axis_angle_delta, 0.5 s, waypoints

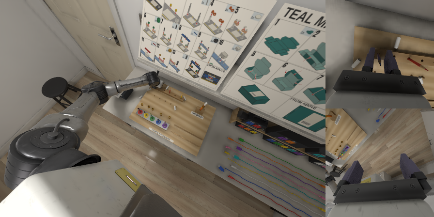R 300 -330 596, 0 0 -100, -39 -92 0, 94. L 576 350 82, 42 5 -91, 14 -99 0, 26. Base. Head 37 69. Camera 205 34 813, 29 22 -93, 60 -80 0

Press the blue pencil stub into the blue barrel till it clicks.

right position: 0.0 0.0 0.0
left position: 0.1 0.0 -0.2; rotation: 0.03 -0.05 1.00 0.5; gripper: 0.0
base: 0.0 0.0 0.0
